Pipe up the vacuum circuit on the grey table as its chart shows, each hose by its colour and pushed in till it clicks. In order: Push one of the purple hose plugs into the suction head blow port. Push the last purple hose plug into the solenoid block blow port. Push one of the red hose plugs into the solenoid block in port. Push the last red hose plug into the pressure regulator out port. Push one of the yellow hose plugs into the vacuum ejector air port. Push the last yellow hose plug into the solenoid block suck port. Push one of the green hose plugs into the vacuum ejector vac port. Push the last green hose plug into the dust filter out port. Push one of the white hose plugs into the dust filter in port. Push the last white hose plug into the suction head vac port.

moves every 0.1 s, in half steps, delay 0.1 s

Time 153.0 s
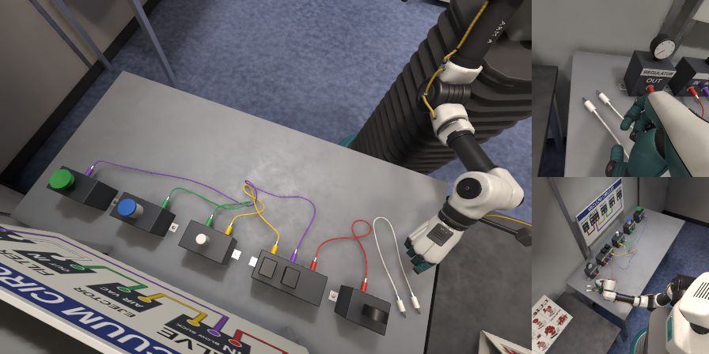C569 R599658260521594474422500438011t517528607i518565608m506543574r490540566l478539559e620631366

R463502445506500491500
R455506436
R455504434498500501500
R462504444496500505500
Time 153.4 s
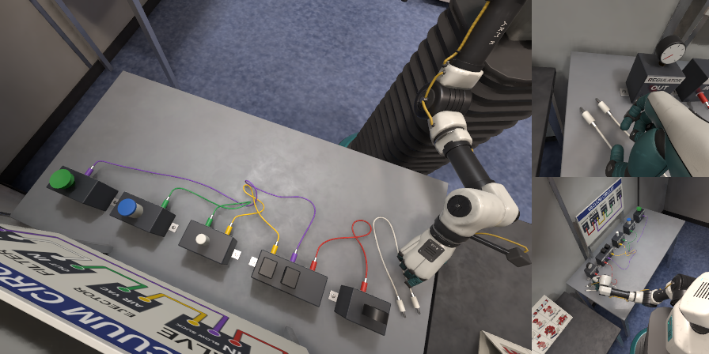C569 R593659251526594477422507438011t517528607i518565608m506543574r490540566l478539559e614627356

R473502458493500507500
R480498472494500509500
R491498486494500506500
R497496495
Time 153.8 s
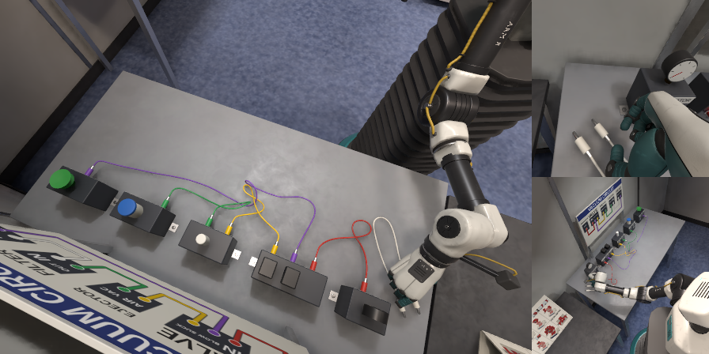C569 R587661241523594475422502437011t517528607i518565608m506543574r490540566l478539559e612622348

R501498502
hold
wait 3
R502494503
hold
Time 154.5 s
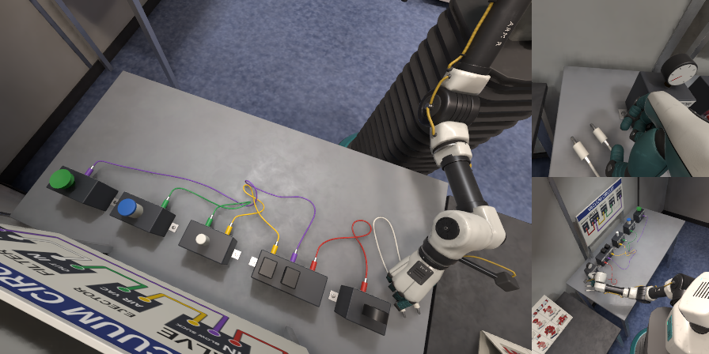C569 R586661240522594473422500437011t517528607i518565608m506543574r490540566l478539559e612622348

hold
hold
R501516487500502500500t500497500i500503500
R502536473
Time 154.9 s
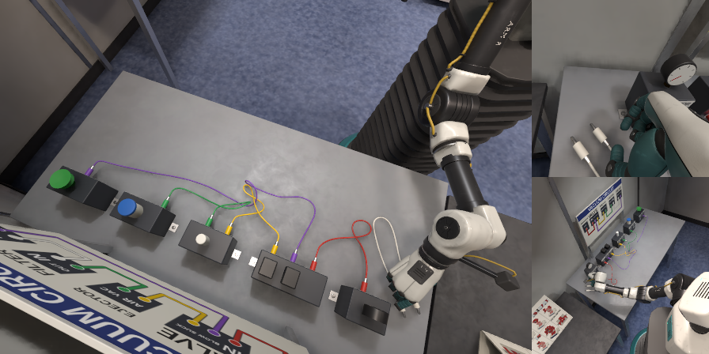C569 R586661241522594473422500437011t517528607i518566608m506543574r490540566l478539559e612622348

R502552463499502503500
R501554464499502503500
R503550475
R502538489
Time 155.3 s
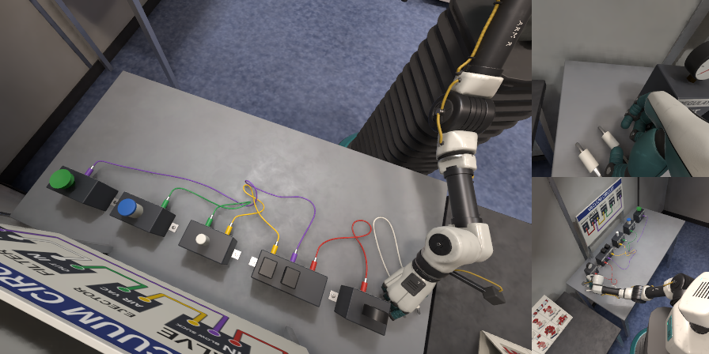C569 R586671234521594474421500438015t517526607i518568608m506543574r490540566l478539559e614617341

R502526499
R501514502
R502506503
hold
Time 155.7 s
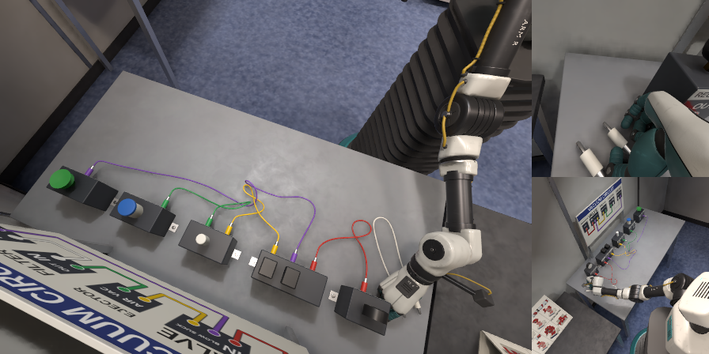C569 R586677233521594473421500438015t517526607i518568608m506543574r490540566l478539559e615614337

R502500503500502500500
Rt499499500
hold
Ri499501500
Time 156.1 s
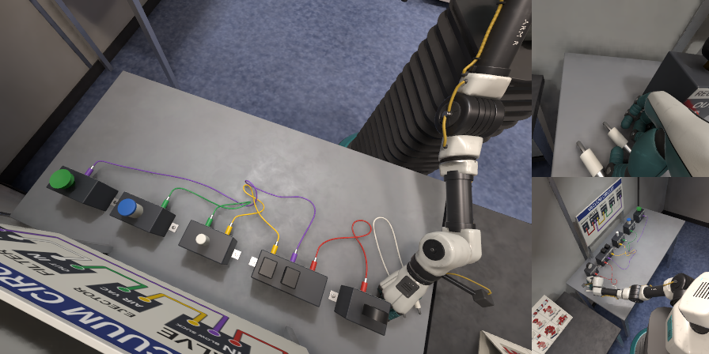C569 R586677233521594473421500439015t517526606i518568608m506543574r490540566l478539559e615614337

hold
Rt500504500i500495500
hold
hold
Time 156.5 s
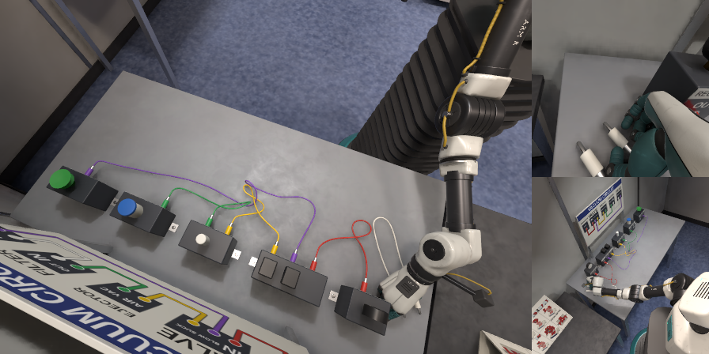C569 R586677232521594473421500439013t517527606i517566608m506543574r490540566l478539559e616614337

R501498502t500503500i500495500
Ri501495500
Rt500498501i501495500
Rt500496500i501495500
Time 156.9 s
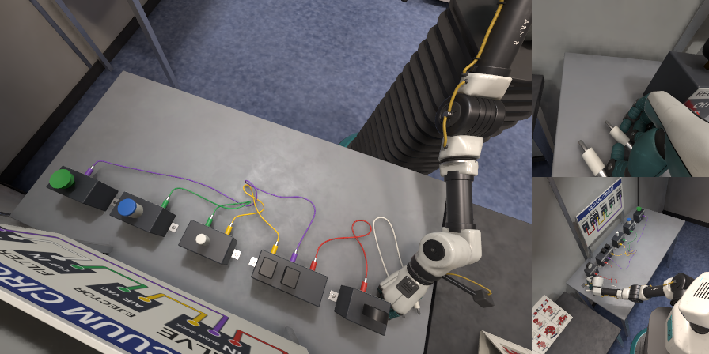C569 R586677232521594473421500439007t517530606i518561608m506543574r490540566l478539559e616614337

R502498503t500501500i500498499
Rt501507498i501495497m500500498r500500498l501500498
Rt501513495i502491494m500500497r500500497
R501492502t501513495i502490494m500500497l501500497
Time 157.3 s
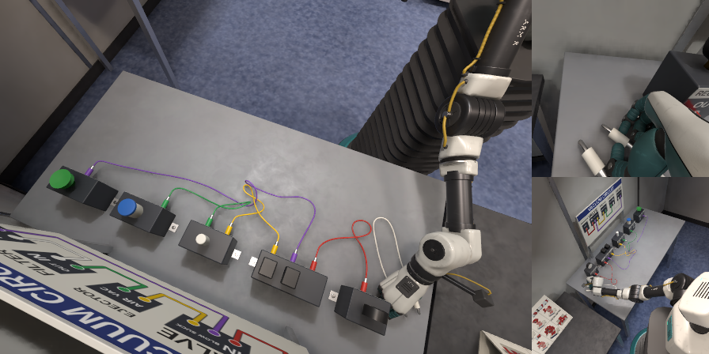C569 R586677233521594473421500439004t518531605i519557607m506543573r490540565l479539559e616614337

R501480502t500510496i501490495m500500497r500500497
R502460503t501505499i500494497m500500497r500500497l501500498
R502440506t501503499i501495498m500500497l500500498
R501420516498504501500m500500497r500500497l500500498
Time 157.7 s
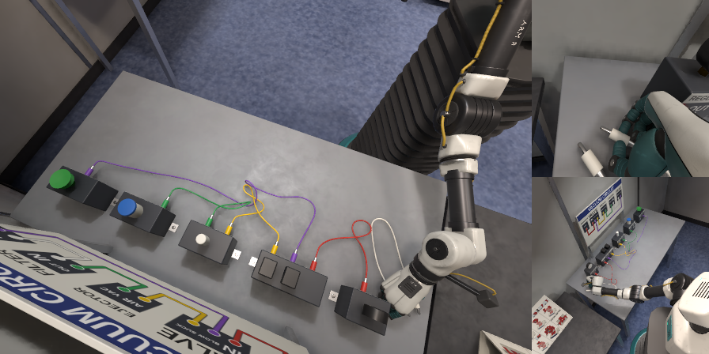C569 R586673233520594473421500439002t517534606i518557607m506543569r490540561l479539556e615615338

R498404534498510501500m500500497l500500498
R497392552498514501500t501504498i501493497m500500497r500501497l500501498
R494382565496518500500t501505497i501492495m500500497l500501498
R494384580496522500500t501507497i502490495m500501498l500501498
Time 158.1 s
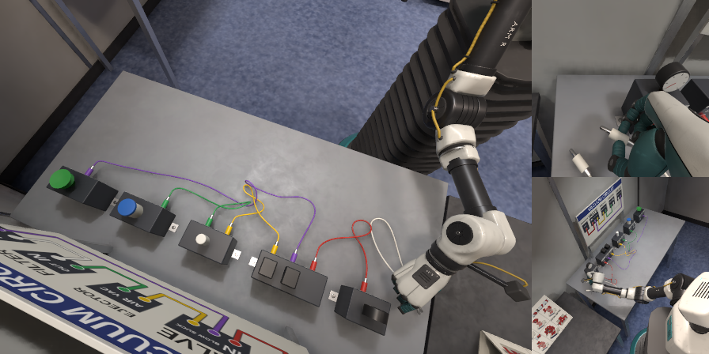C569 R585655240518594470417498445002t518534606i519558608m506544565r490540558l479540553e614620345

R492400595497526502500t501508496i502489494m500501498r500501499
R491420612497532502500t501509495i502488493l500501499
R488454626495536503500t501510494m500501499r499501499
R488478638495540503500r499501499
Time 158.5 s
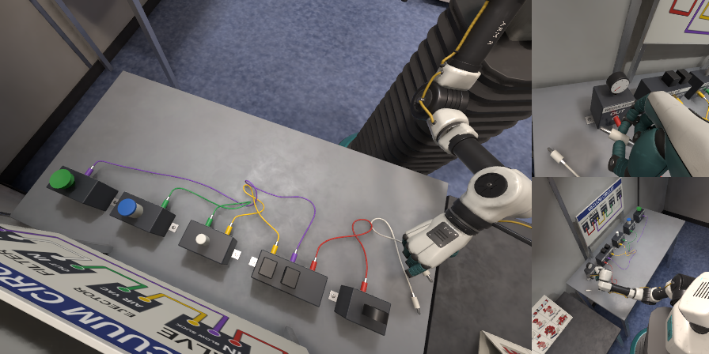C569 R583637258511593464408496461002t517534606i519557607m506545563r490541557l478541551e611626356

R487494643496542505500t502510495i502488493
R487496643496542505500r500501499
R487500643495542508500
R486498642495542508500
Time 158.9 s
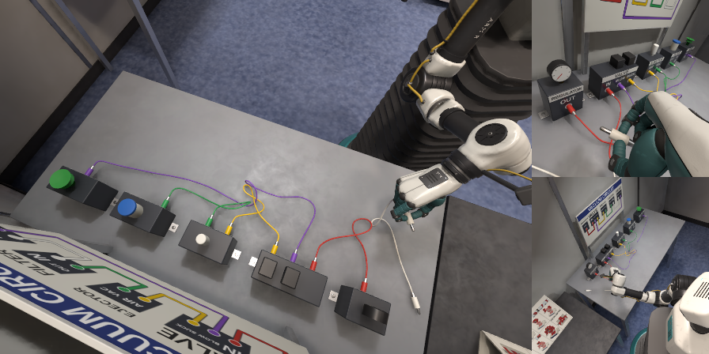C569 R579635285497591459401492488002t517534606i518557607m506545563r490542556l478542551e611633375

R486492639497542507500
R487482636497542507500
R488472623499538506500
R491466605499532506500
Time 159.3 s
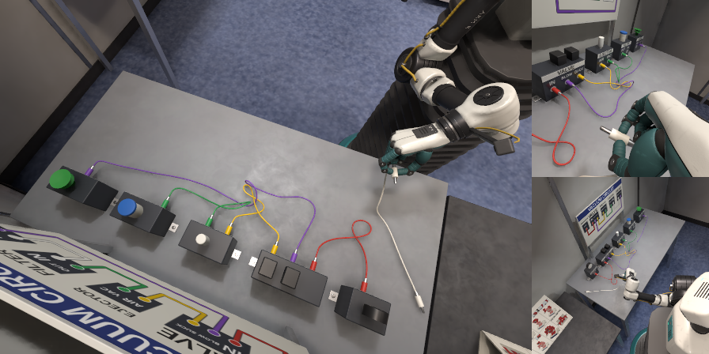C569 R575633312482589459402487515002t517534606i519557608m506545563r490543556l478542551e611634395

R493468578500524504500
R497476552500516504500
R499488524
R502496506501504502500t502509495
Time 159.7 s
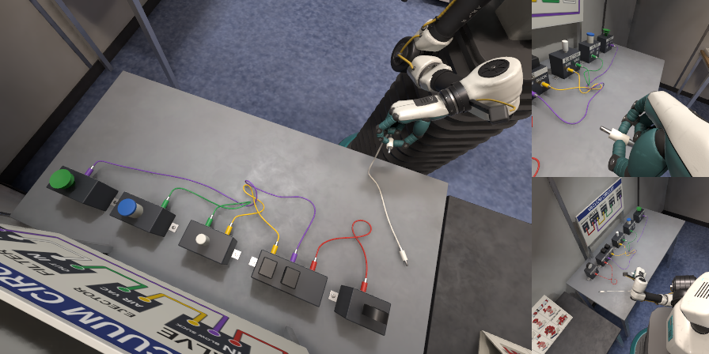C569 R573628326474589461406485529002t517534606i519557608m506545563r490543556l478542551e610633404

R502498499t501505497i501492495
Rt501502499i501494497
hold
hold
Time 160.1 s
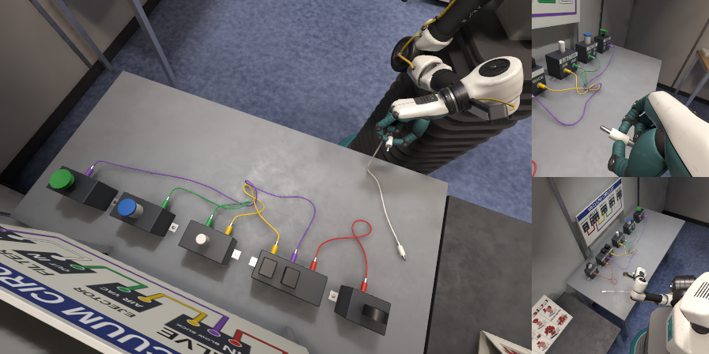C569 R573628327473589462406485530002t518534606i518557608m506545563r490543556l478542551e610633404

R503498498
R504498495
hold
R502498496
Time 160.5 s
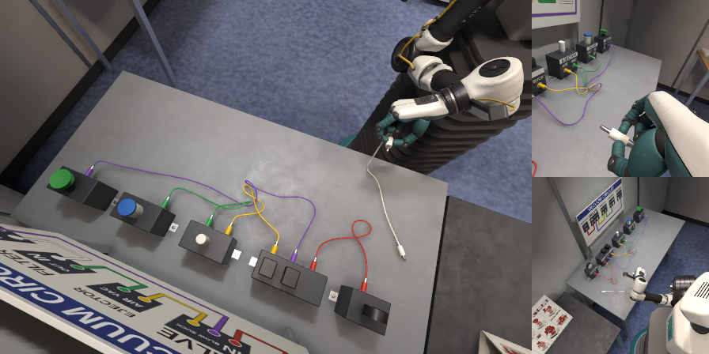C569 R573628326473589462406485530003t518534606i518557608m506545563r490543556l478542551e610633404

hold
hold
hold
B500499500
B499497500
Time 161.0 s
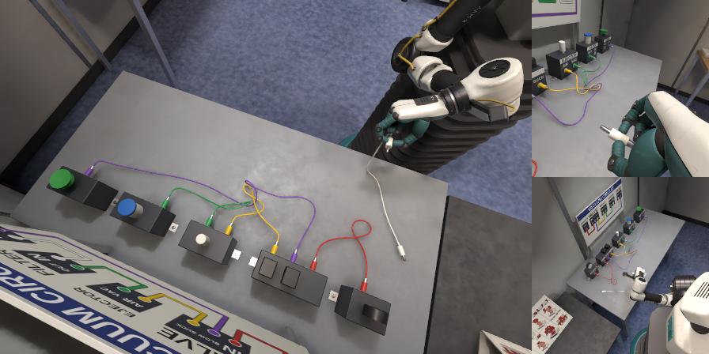C569 R573628326473589462406485530003t518534606i518557608m506545563r490543556l478542551e610633403

B498494500
B496492500
B495489500
B494486500
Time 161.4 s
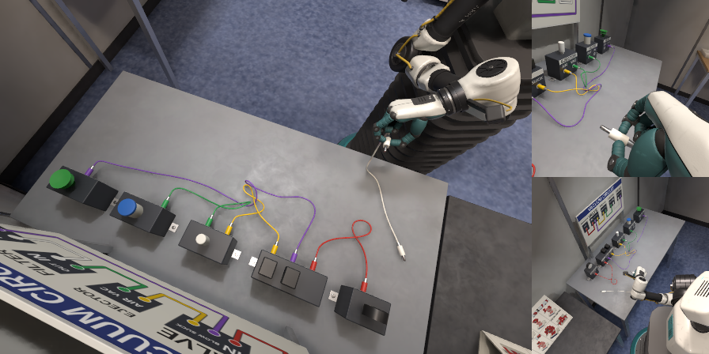C569 R571628327473589462406485530003t518534606i518557608m506545563r490543556l478542551e607633404

B494483500
B493480500
B492478500
B490476500
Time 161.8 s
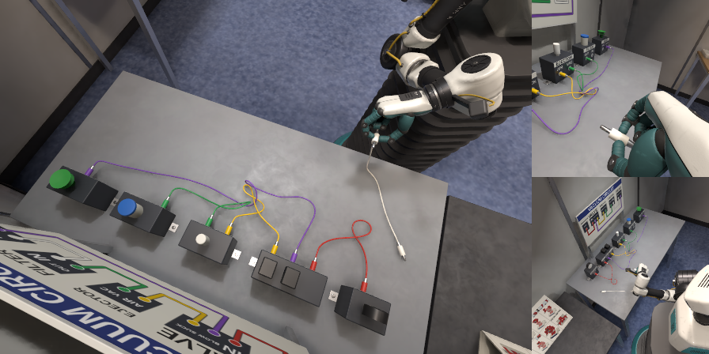C569 R564628329473589462406485530003t518534606i518557608m506545563r490543556l478542551e600633407

B489474500
B489471500
B488469500
B487467499
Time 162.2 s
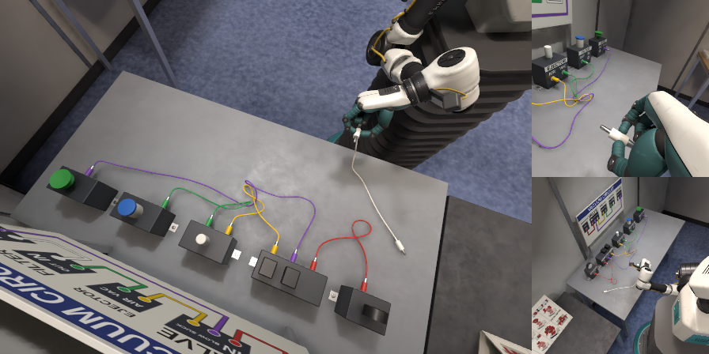C569 R553628333473589462406485530003t518534606i518557608m506545563r490543556l478542551e589633410

B486465499
B486463500
B485462500
B484460500
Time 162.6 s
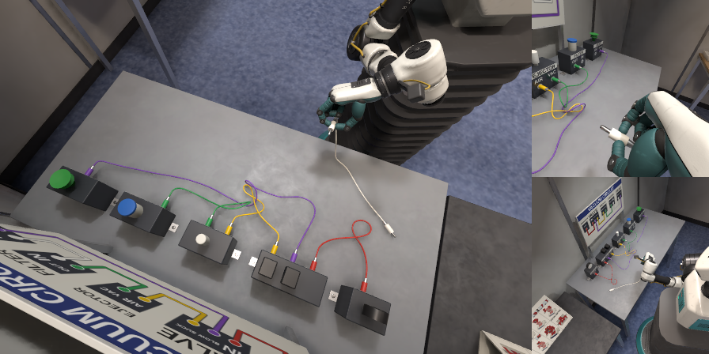C569 R537628339473589462406485530003t518534606i518557608m506545563r490543556l478542551e574633416

B484460500
B483457500
B483457500
B483456500
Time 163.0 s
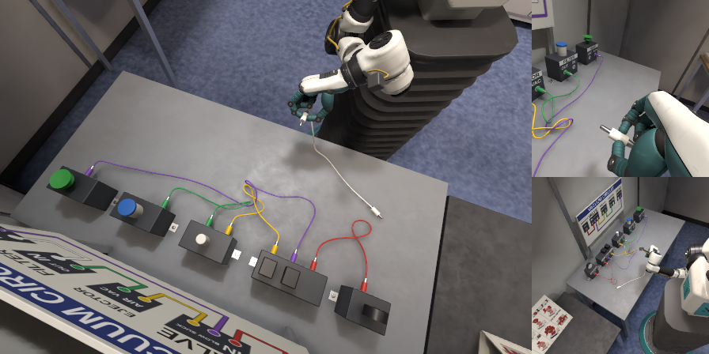C569 R520628345473589462406485530003t518534606i518557608m506545563r490543556l478542551e557633422

B483456499
B482454499
B482455500
B482455500
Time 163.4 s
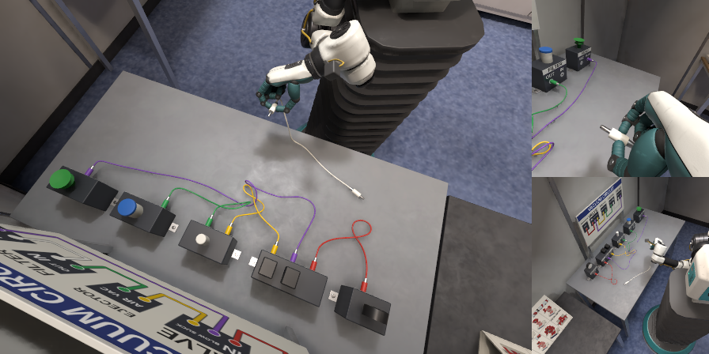C569 R500628352473589462406485530003t518534606i518557608m506545563r490543556l478542551e538633429

B482455500
Rt499503498 B482454500
B482455500
B483455500
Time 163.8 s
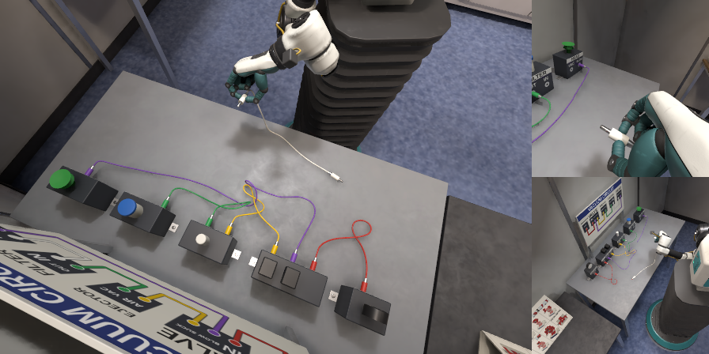C569 R481628359473589462406485530003t518534606i518557608m506545563r490543556l478542551e518633435

B483456500
B483456499
B483458499
B484459500
